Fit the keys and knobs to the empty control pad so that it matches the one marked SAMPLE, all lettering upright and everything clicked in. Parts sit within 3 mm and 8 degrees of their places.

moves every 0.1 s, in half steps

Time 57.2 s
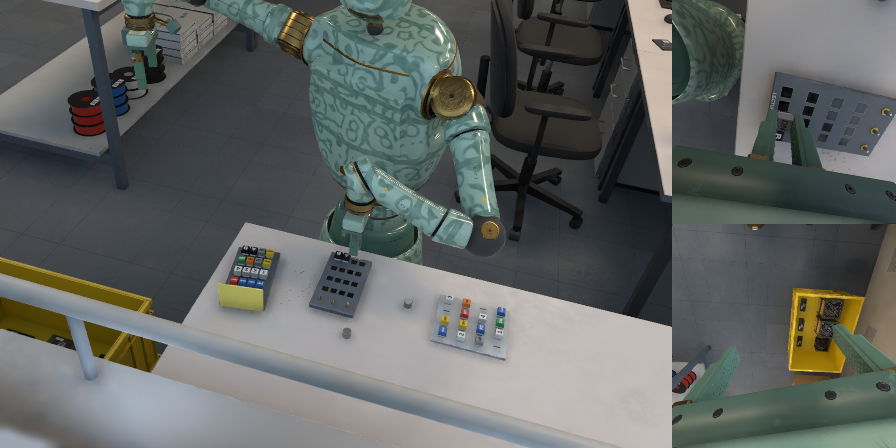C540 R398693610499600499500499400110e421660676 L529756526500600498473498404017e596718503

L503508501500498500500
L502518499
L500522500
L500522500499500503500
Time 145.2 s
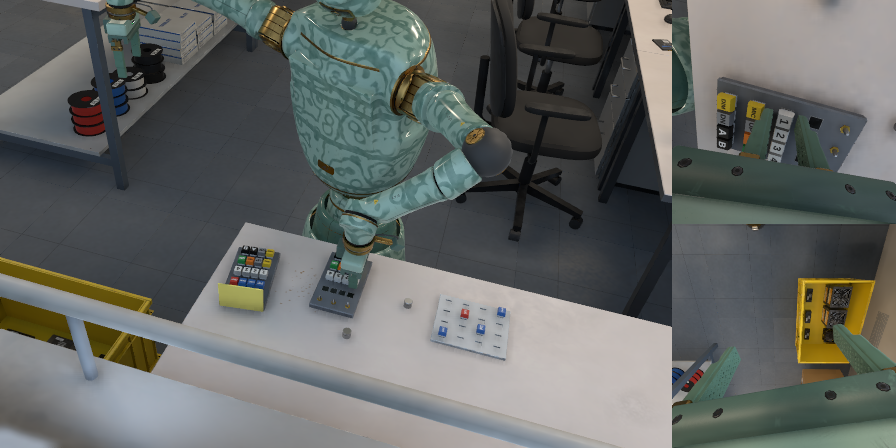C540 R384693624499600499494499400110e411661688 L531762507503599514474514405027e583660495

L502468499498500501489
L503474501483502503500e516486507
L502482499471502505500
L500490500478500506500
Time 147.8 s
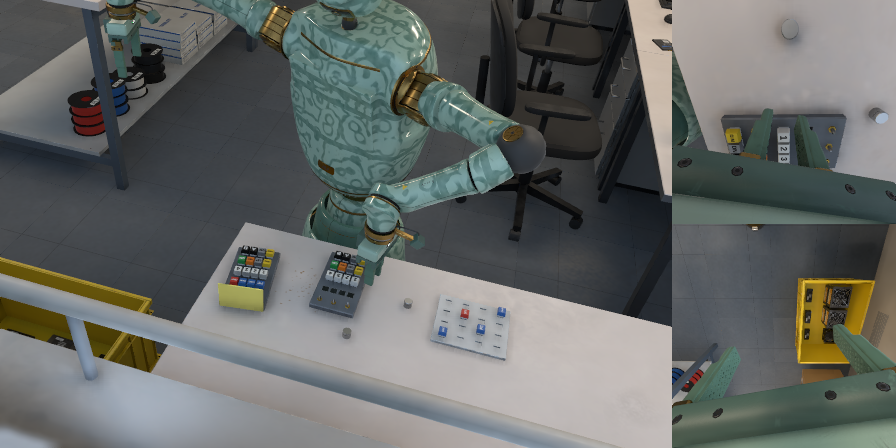C540 R384693624499600499494499400110e411661688 L542757503499600499448499414027e600661501

L554492486499536498500
L550492488500536500500e595592555
L550492488501542502500e595652580
L567494481500556500500e585664603
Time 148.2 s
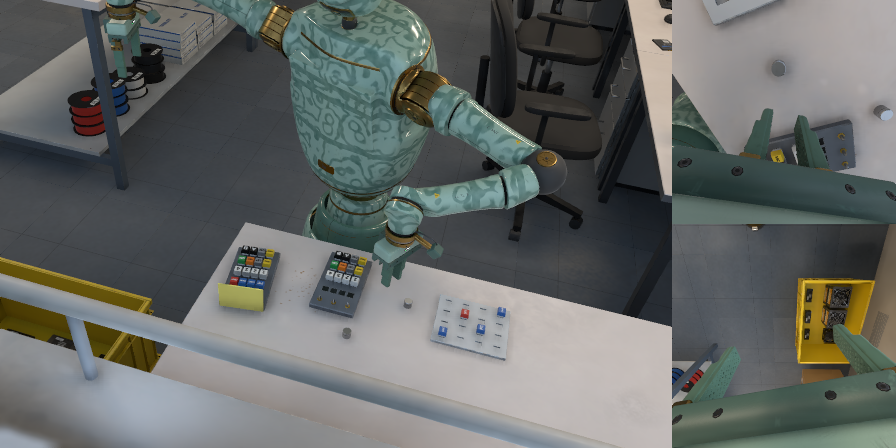C540 R384693624499600499494499400110e411661688 L553755500498600500426499433027e621683514

L590498473497566499500e562628612
L605502466497574499500
L617508464497580499500
L619514463496582497500
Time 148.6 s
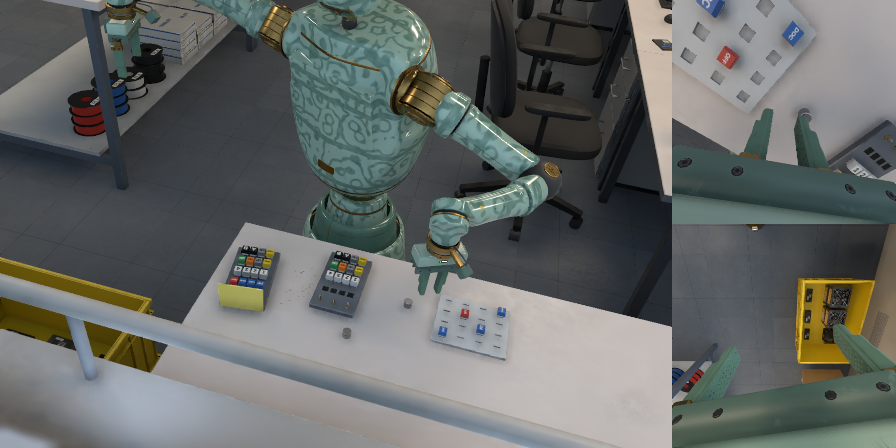C540 R384693624499600499494499400110e411661688 L577756494499600501402499482027e632705537

L613516464496578497500
L592514472496562497500
L564512480497542499500
L537508488499524498500
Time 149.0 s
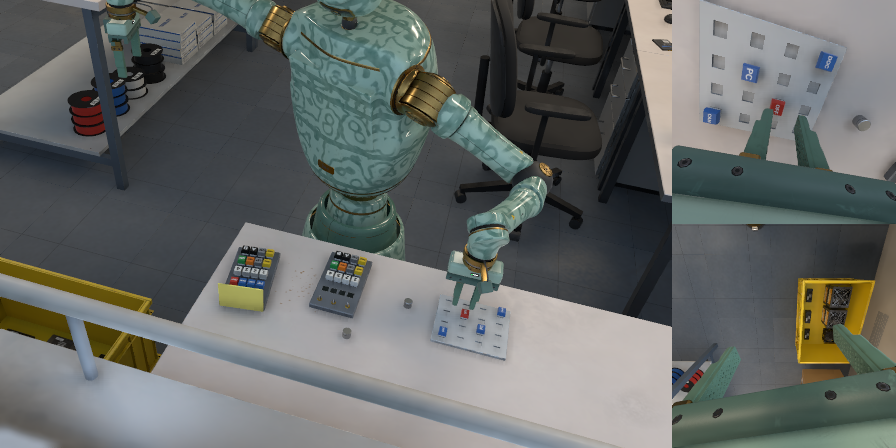C540 R384693624499600499494499400110e411661688 L595760490499600501403499522027e632714549

L516502496
hold
hold
L501510497
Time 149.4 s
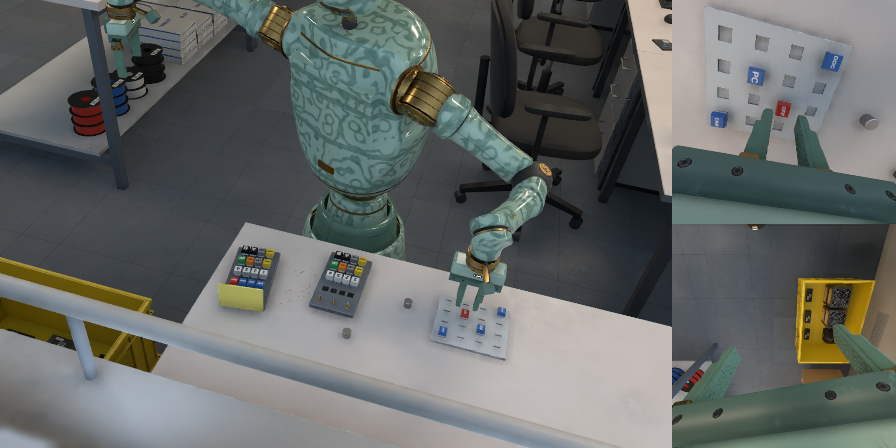C540 R384693624499600499494499400110e411661688 L596760489500600501403500524027e632714549

L503522496e490522506
L503528496
L502526499498500501500
L500520500
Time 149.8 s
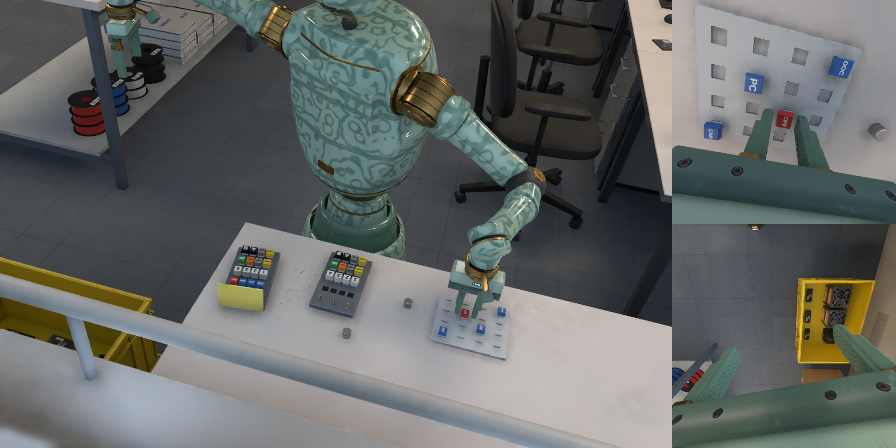C540 R384693624499600499494499400110e411661688 L596766489500600501403500524027e630718551

L500512500
hold
hold
L500500500499500498473
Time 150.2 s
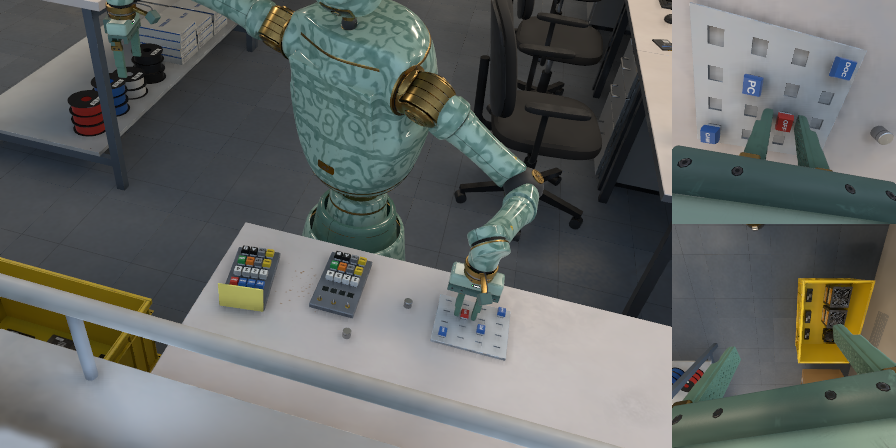C540 R384693624499600499494499400110e411661688 L596767489500600500403500524027e629720551

hold
hold
hold
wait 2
L501488502
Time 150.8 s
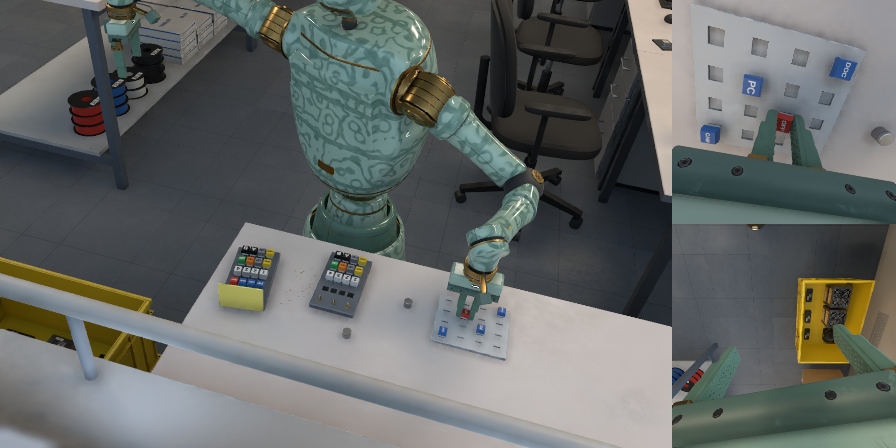C540 R384693624499600499494499400110e411661688 L596767489501600500403501524017e629720551

L499476503
L499464503
L495460503503498501500
L470468508503482501500
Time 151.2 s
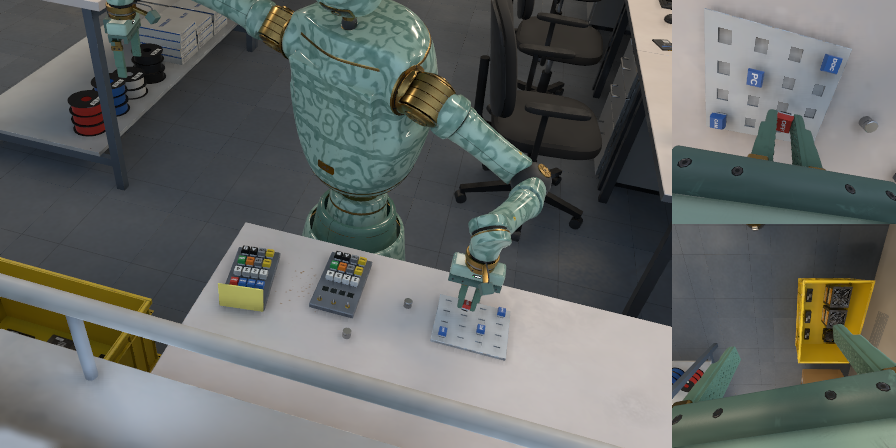C540 R384693624499600499494499400110e411661688 L595759489501600500402501522017e632715549

L437480515503464501500
L402484521503448501500e496462440
L381484525503436501500e485450417
L375484526502430499500e472434397
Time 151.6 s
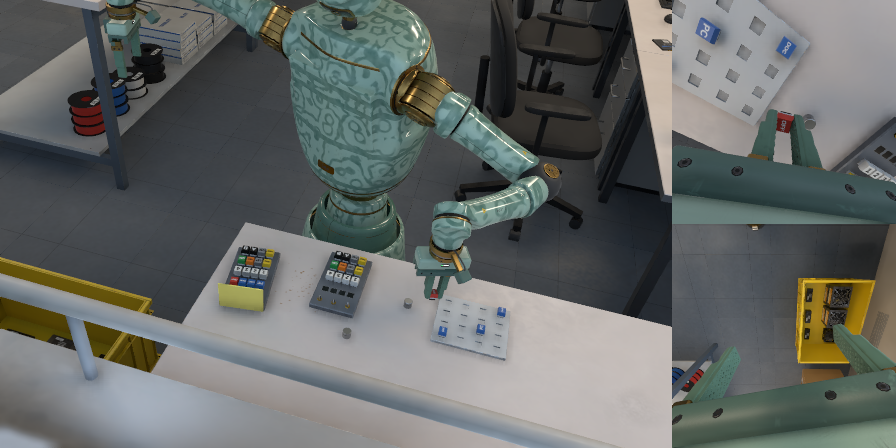C540 R384693624499600499494499400110e411661688 L573756493501600500402501481017e631705536

L378486527502430499500
L400492522501442502500
L428496515501454502500
L441496510501460502500e429350418
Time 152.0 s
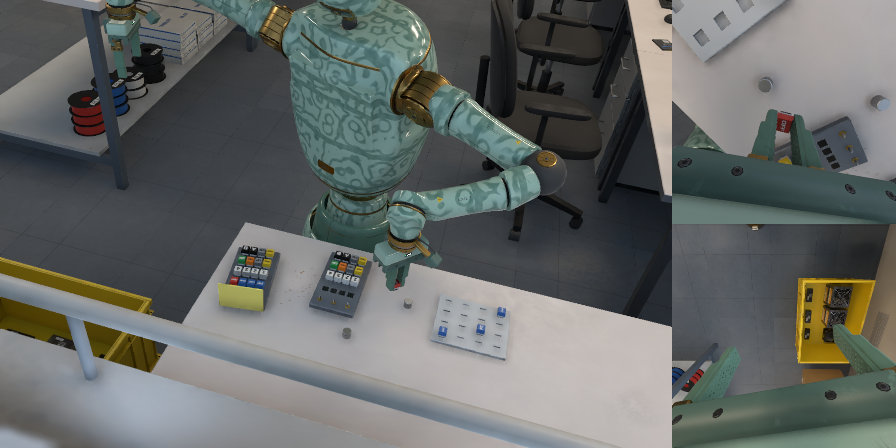C540 R384693624499600499494499400110e411661688 L552754496501600500417501445017e621683514

L438496507498460501500e402356427
L408502512500448500500e364390429
L382504518501438502500e335416439
L375508522499436503500e336444456
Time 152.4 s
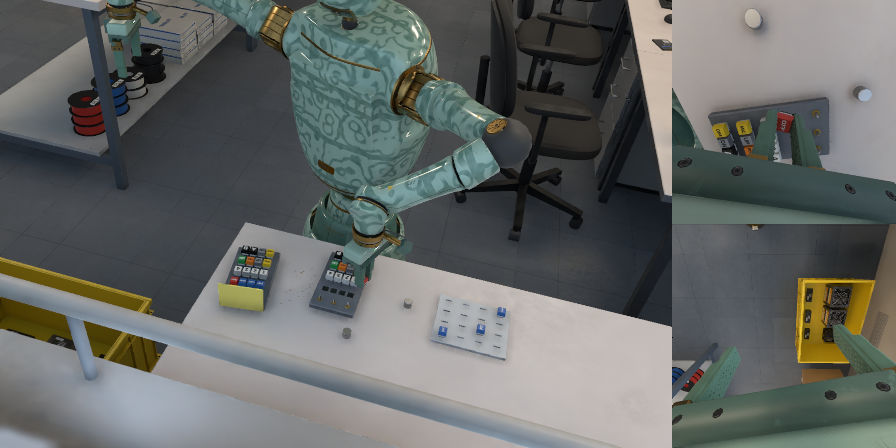C540 R384693624499600500494499400110e411661688 L531755499502600499444500417017e592657498

L384508519499440503500e363478476
L410506516499454503500e405500486
L441504510499470503500e440504495
L470502503499484503500
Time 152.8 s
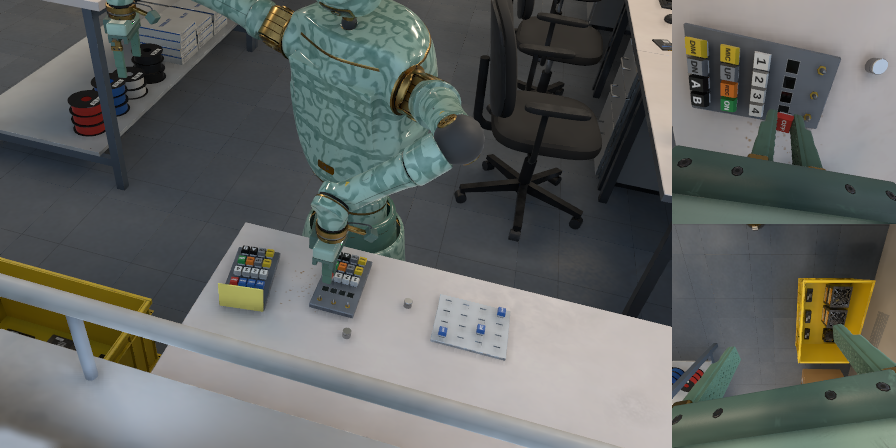C540 R384693624499600499494499400110e411661688 L514756502501600499472500404017e569654495

hold
hold
hold
L501506502511500499500
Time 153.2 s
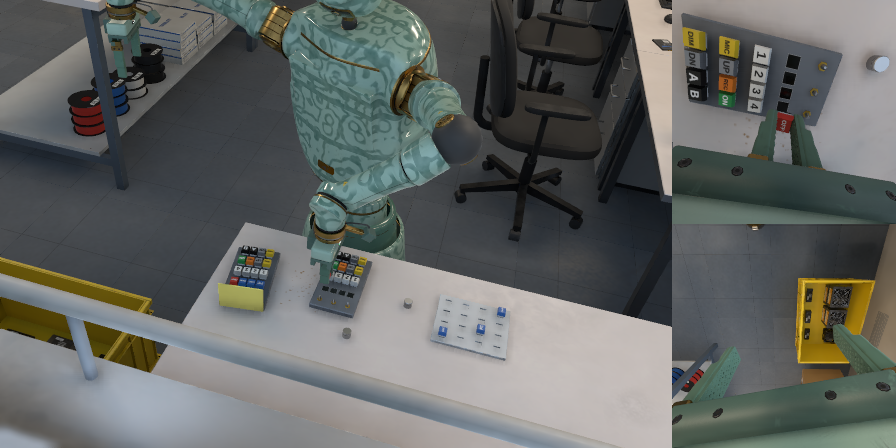C540 R384693624499600499494499400110e411661688 L513757502500600500472500404017e568654495

L501516502520498495500
L501522502516498496500
L501520502506500499500
L501518502
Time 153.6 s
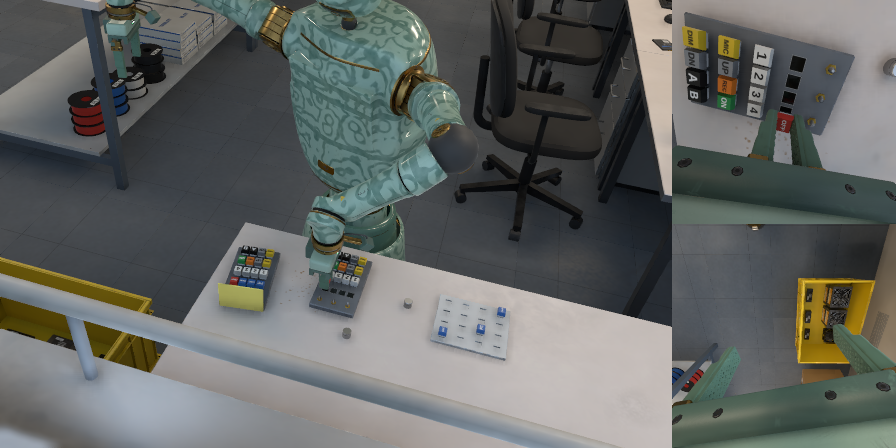C540 R384693624499600499494499400110e411661688 L514761503503599510473510404017e567658494

L500518500
L500516500
L503514501
L503516501
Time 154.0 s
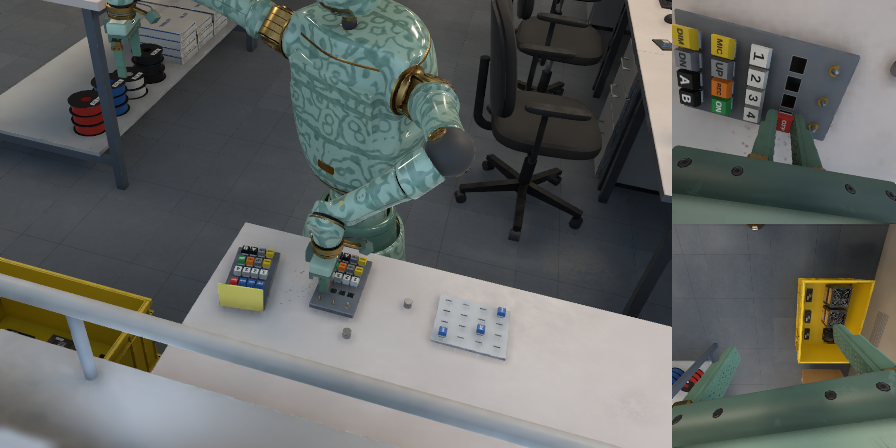C540 R384693624499600499494499400110e411661688 L514764503503600509473510404017e565660493

L504520500
L504522500
hold
hold
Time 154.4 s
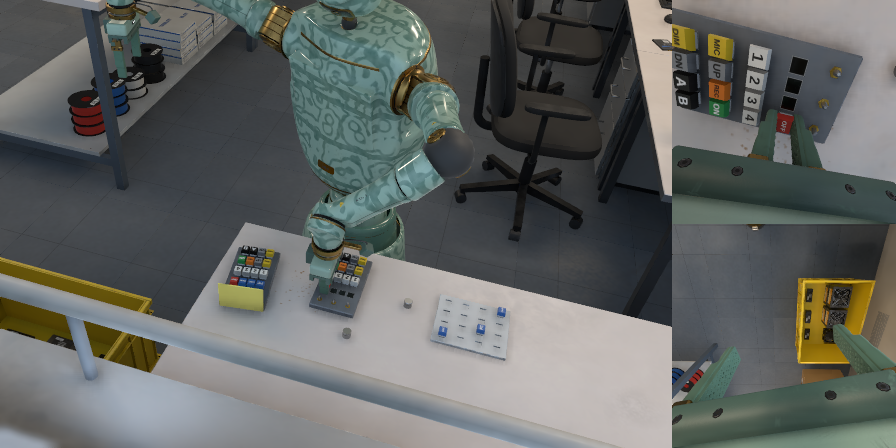C540 R384693624499600499494499400110e411661688 L514765503502600509473510404017e565661493

hold
L502506499
L499500498500500500510
hold
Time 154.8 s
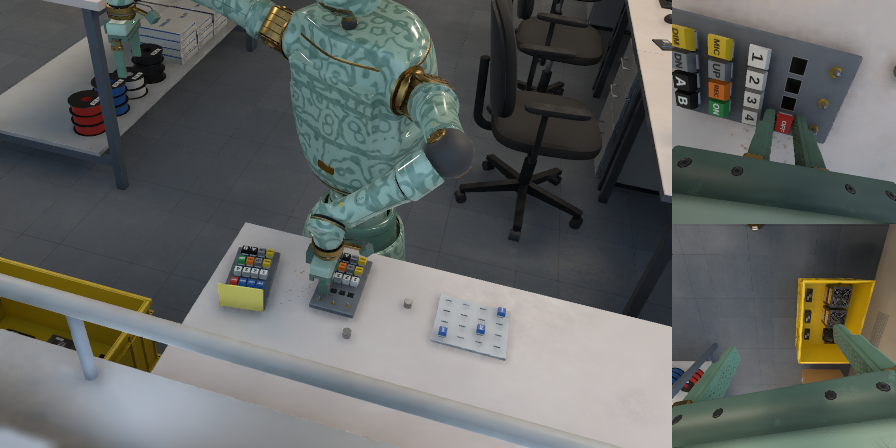C540 R384693624499600499494499400110e411661688 L514765502502600509473510404027e565661493

hold
hold
L500496500
L500490500
L501482502
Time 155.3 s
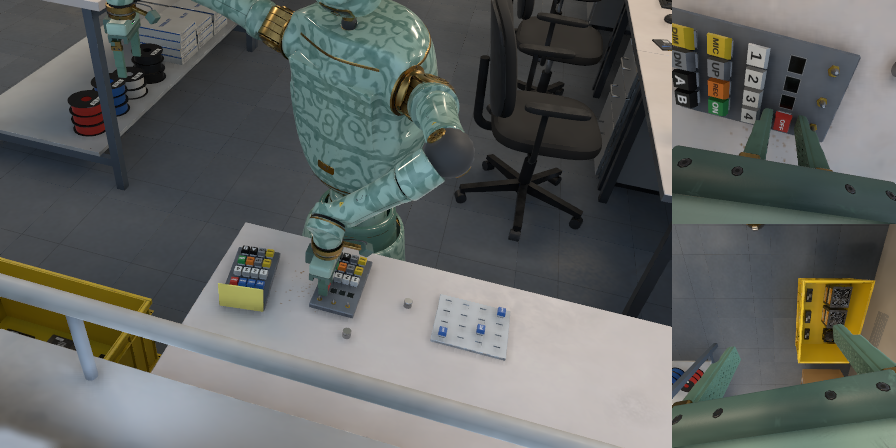C540 R384693624499600499494499400110e411661688 L514764502502600509473510404027e565660493

L501474502
L505470502500502500500
L530474497500514500500
L563484494500526500500
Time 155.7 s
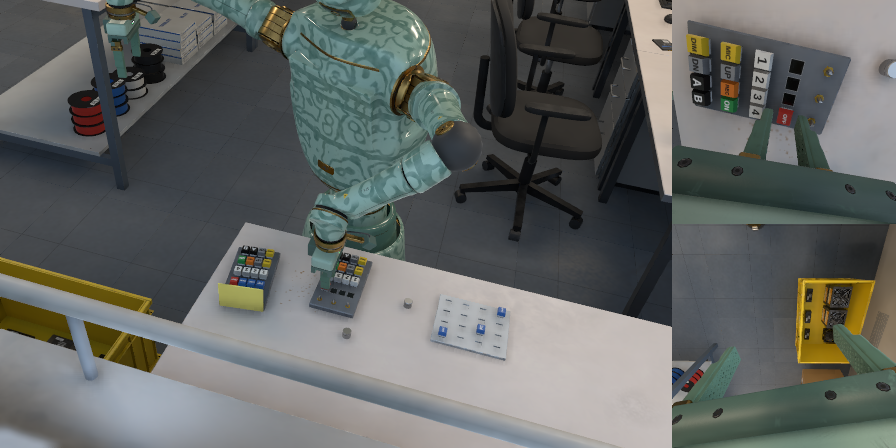C540 R384693624499600499494499400110e411661688 L516759502503600509469509405027e570657494

L595488490498538501500
L615488488497548499500e632522523
L624488488497554499500
L622490489497554499500
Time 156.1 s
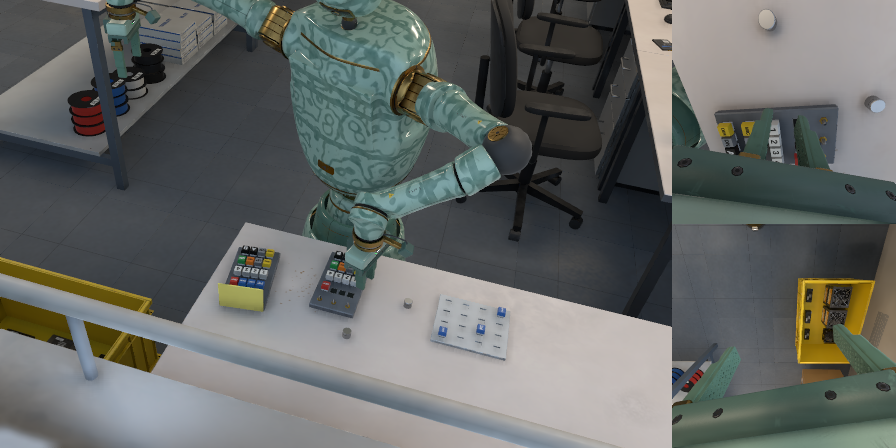C540 R384693624499600499494499400110e411661688 L539756500505600506440508420027e597662499

L607492491498548501500
L587496492498544501500e631648594
L585500492497544502500e595656609
L602502486493546499500
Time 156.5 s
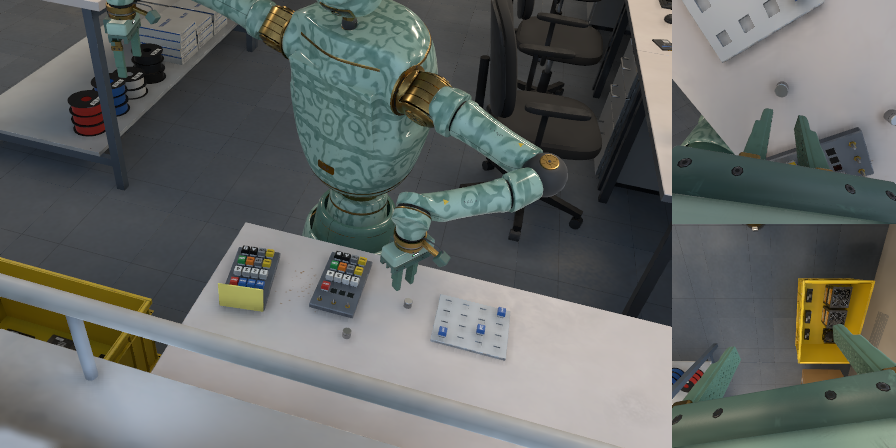C540 R384693624499600499494499400110e411661688 L561755498504600503417505445027e625690520

L615502484493550499500
L621504483495552498500
L624506481494554497500
L626510480492554498500
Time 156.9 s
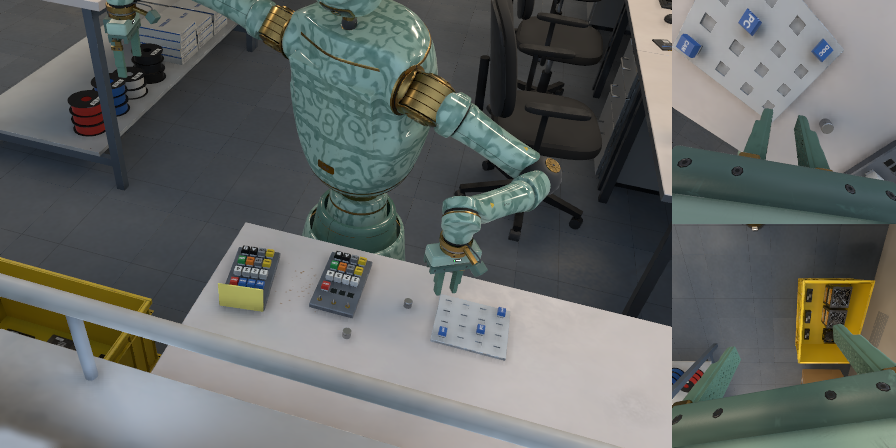C540 R384693624499600499494499400110e411661688 L587756495505600498402504479027e634708546

L622510480492552498500
L617510480494550497500e483554567
L602510482494544497500e480546546
L577510487495532498500e483530528
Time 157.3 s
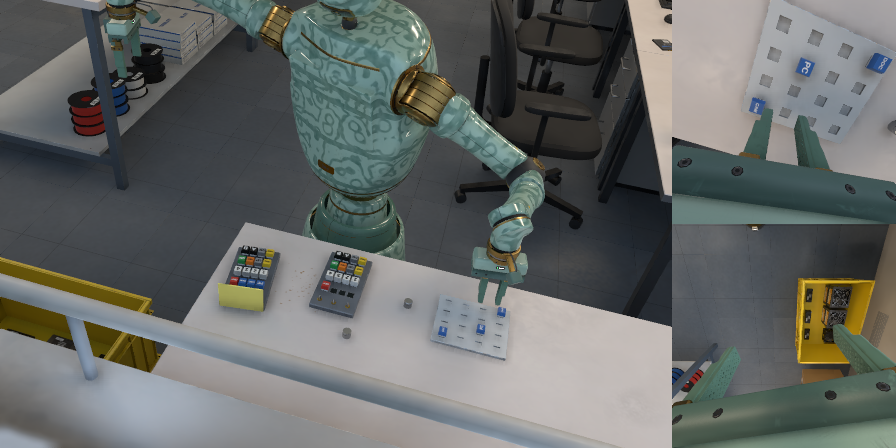C540 R384693624499600499494499400110e411661688 L611758493503600494401504515027e632719562

L552506491496520497500e490518515
L526500497e496506505
L509500500499502498500e498502501
hold
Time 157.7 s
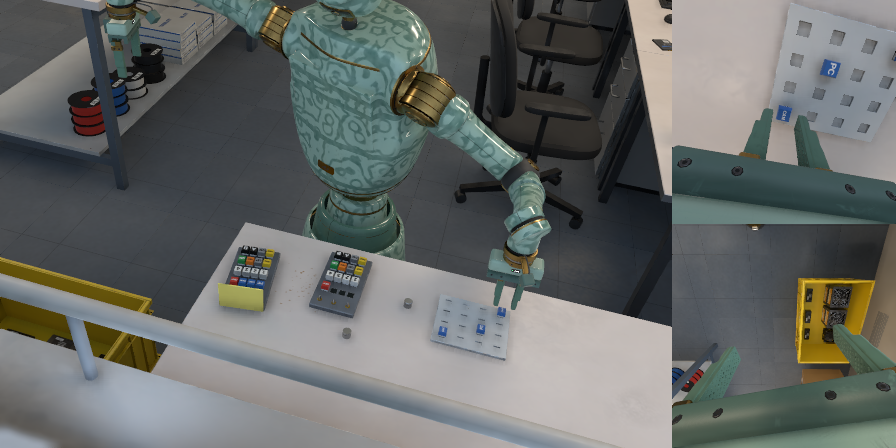C540 R384693624499600499494499400110e411661688 L618759492503600492403505524027e630722564

hold
L501512502
L502524503500498500500
L502530503
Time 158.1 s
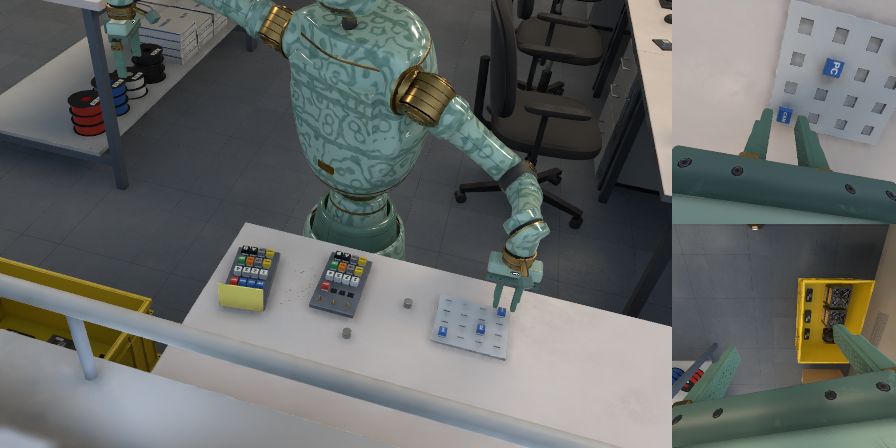C540 R384693624499600499494499400110e411661688 L618762492503600492403505523027e629723564

L501528502
L500520500
L500512500
hold
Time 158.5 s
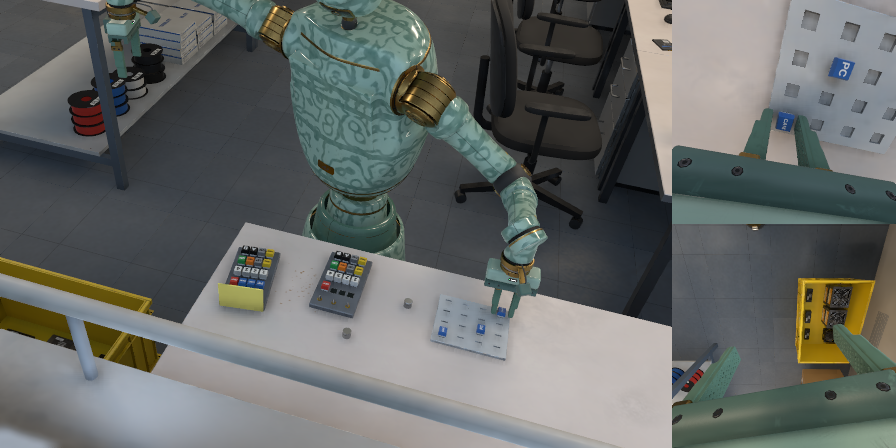C540 R384693624499600499494499400110e411661688 L618766493503600493403505523027e627726565

hold
hold
L500500500500500500473
hold
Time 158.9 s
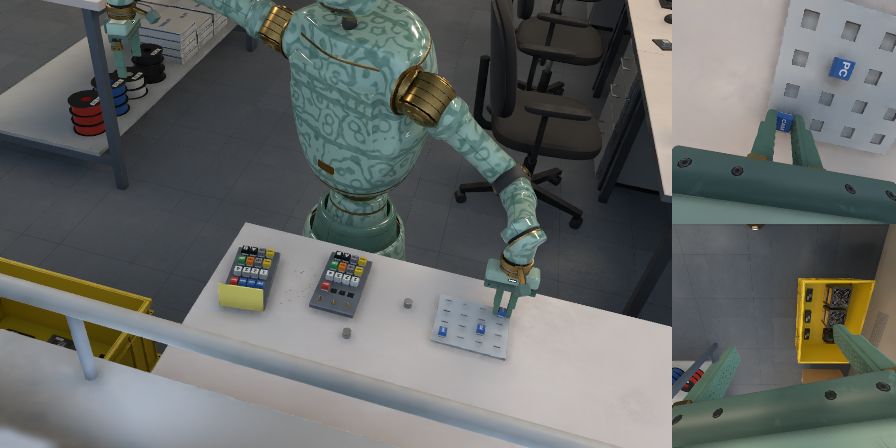C540 R384693624499600499494499400110e411661688 L618767493503600493403505523017e627727565

hold
hold
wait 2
L500488500
L501476502e509490500
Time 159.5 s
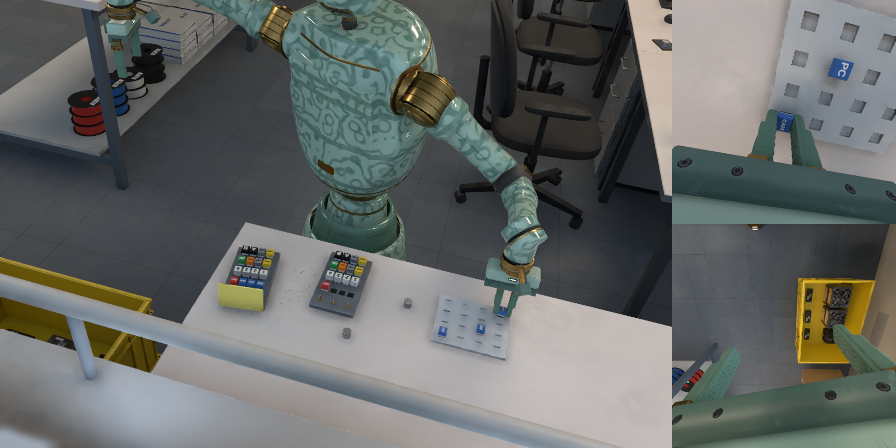C540 R384693624499600499494499400110e411661688 L618765493503600493403505523017e627726565

L499466503e513482495
L495460503500498500500e519474494
L472470507503488501500e521470488
L442482512503474501500e519470480
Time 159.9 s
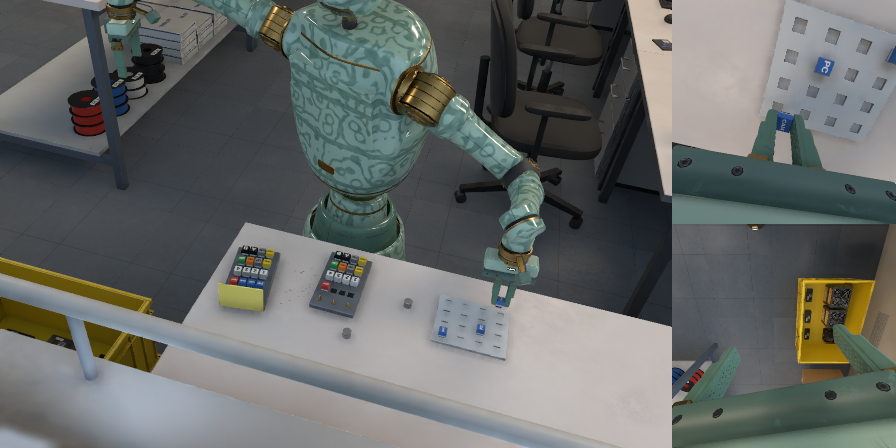C540 R384693624499600499494499400110e411661688 L614758493504600493402505517017e631721564

L413486512505460502500e522462465
L394486516506452503500e519454444
L386488518505448502500
L383488520505448502500
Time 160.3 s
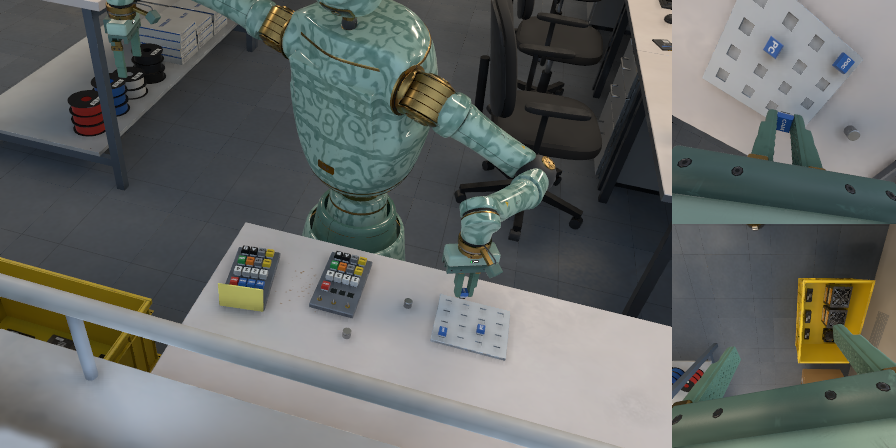C540 R384693624499600499494499400110e411661688 L594756495506600495401505486017e634712553

L384490519505448502500
L386492518505446502500
L385492516504446503500
L389494514504448503500
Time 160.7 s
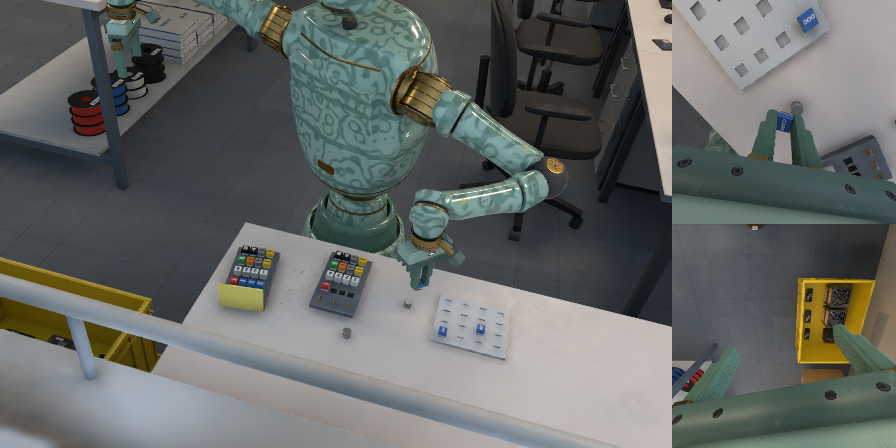C540 R384693624499600499494499400110e411661688 L565754498506600499416504446017e630696528

L403496511504452503500
L420498508503456501500
L421500505503458501500
L404502505501456502500
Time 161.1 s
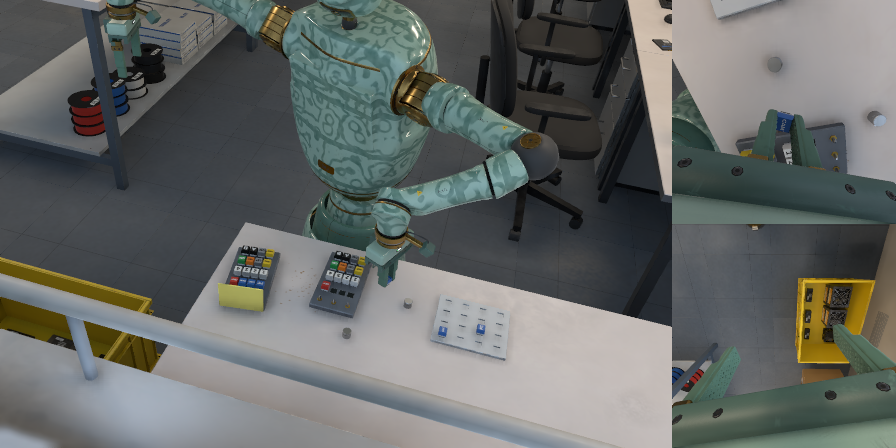C540 R384693624499600499494499400110e411661688 L546754499506600502437505422017e610668505

L389504507501452502500
L389506510502452503500
L399506508502456503500e392486475
L423504506500466504500e424494487
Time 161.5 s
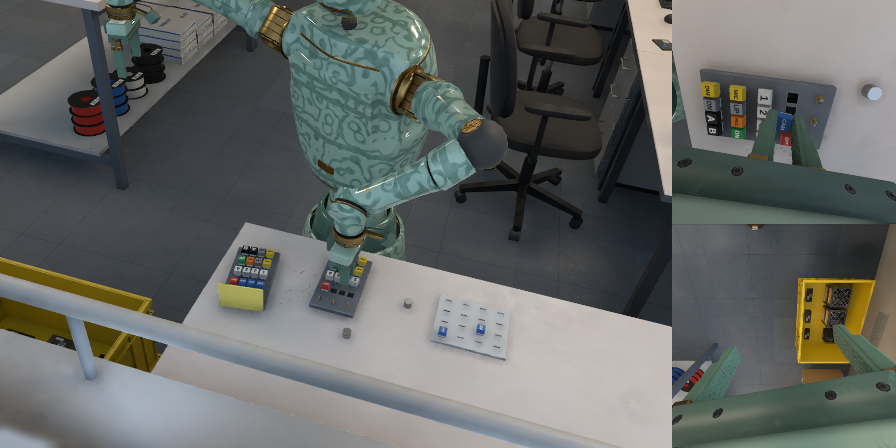C540 R384693624499600499494499400110e411661688 L525756501504600505463506407017e580656495

L447502504500478504500e449498494
L473500501499490503500
hold
L499498498
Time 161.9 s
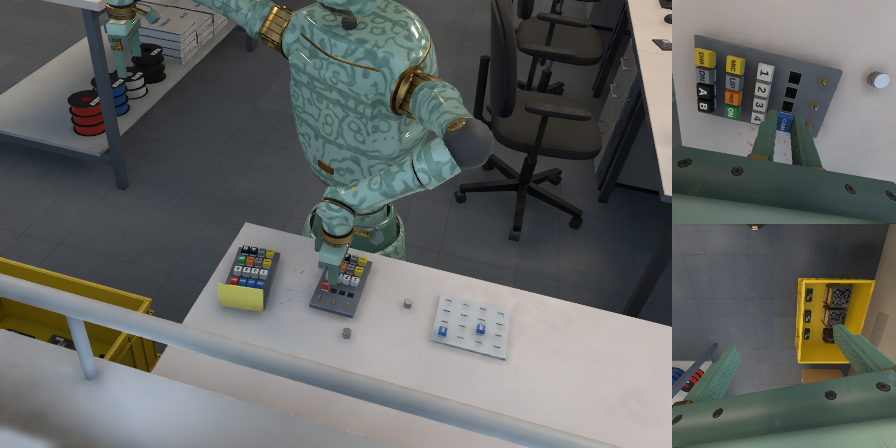C540 R384693624499600499494499400110e411661688 L518756502502600505472505404017e573656495

hold
L500500500501500497500
L503510496501498490500
L503518494501498486500
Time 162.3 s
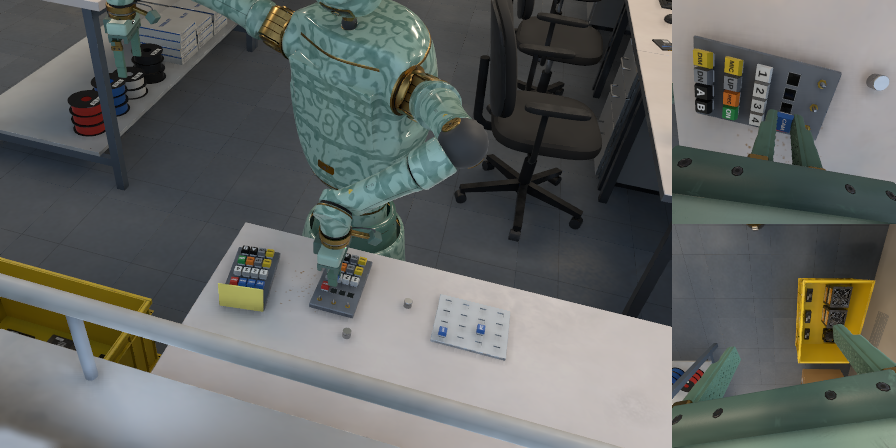C540 R384693624499600499494499400110e411661688 L518758501507600506474507404017e571656495

L503522496501498490500
L500522500
L501520502
L501516502
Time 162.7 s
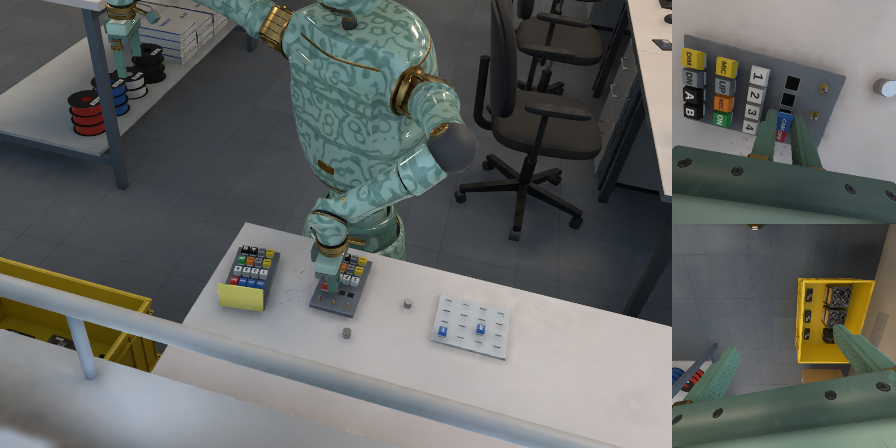C540 R384693624499600499494499400110e411661688 L519763501510599506474509404017e566658494

L502514499
L502514499
L503516501
L503520498
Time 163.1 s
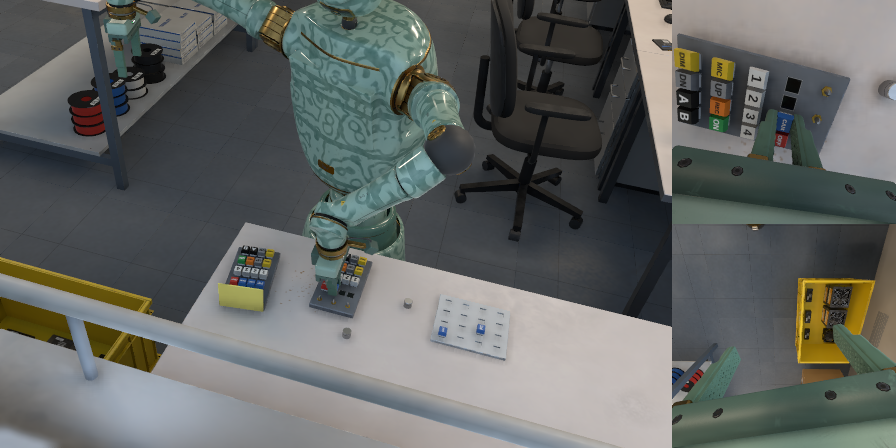C540 R384693624499600499494499400110e411661688 L519765501509599506474509404017e565659494

L503516498
L503516498
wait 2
L501508497
L499500498500500500510
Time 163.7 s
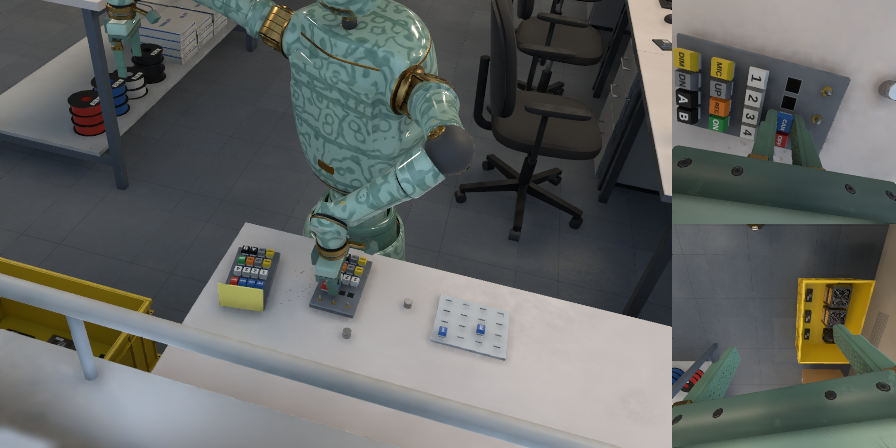C540 R384693624499600499494499400110e411661688 L519765501509599506475509404017e565660493

hold
L499498498
hold
hold
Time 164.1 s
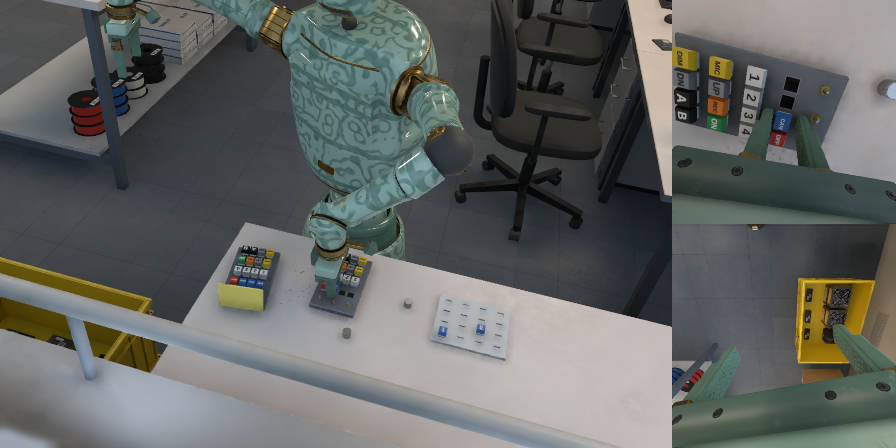C540 R384693624499600499494499400110e411661688 L519765501510599506474509404027e565659494

L501492502
L501484502
L500472500
L504468500500504500500
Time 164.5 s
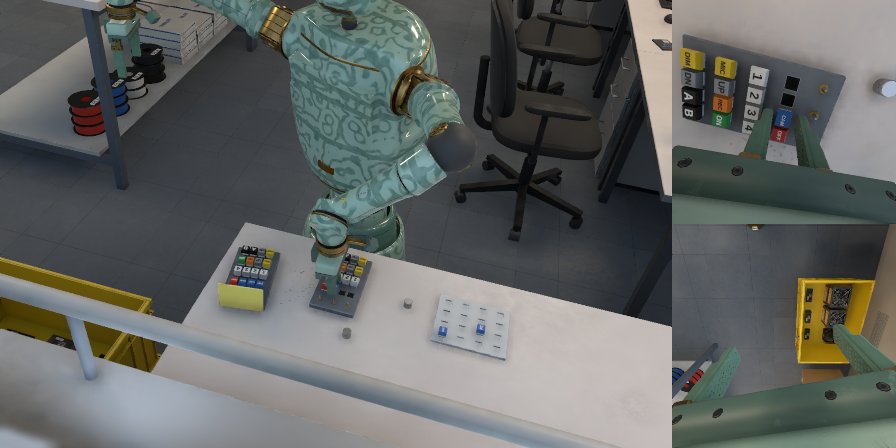C540 R384693624499600499494499400110e411661688 L518761501509599506474508404027e566657494

L526474490500518500500
L553482480498536501500
L578486468499554503500e603514509
L595484461498566505500e628528520
